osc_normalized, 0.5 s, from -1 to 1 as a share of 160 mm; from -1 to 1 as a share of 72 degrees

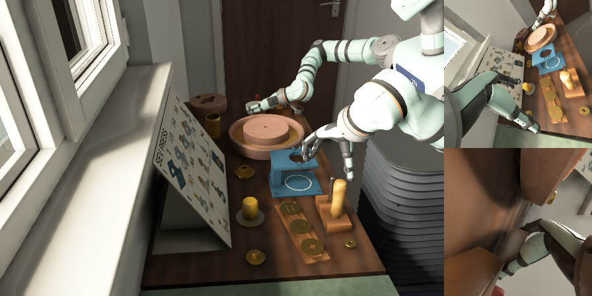R 592 -300 29, 43 -75 -50, 87 50 0, 79, tips 13 -8 104, 18 83 105, 3 85 105. L 531 454 251, 0 0 -100, -58 82 0, 81, tips 13 10 103, 18 -89 104, 3 -90 105. Base. Camera 735 1044 661, 1 -86 -52, -100 2 -5

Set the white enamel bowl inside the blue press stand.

[-0.073, 0.192, 0.508, 0.000, 0.001, 0.055, -0.44, 0.000, 0.000, 0.000, 0.000, 0.000, 0.000, 0.000, 0.000, 0.000, 0.000, 0.000, 0.000, 0.000, 0.000, 0.000, -1.00, 0.000, 0.000, 0.000, 0.000, 0.000, 0.000, 0.000, 0.000, 0.000, 0.000, 0.000, 0.000]
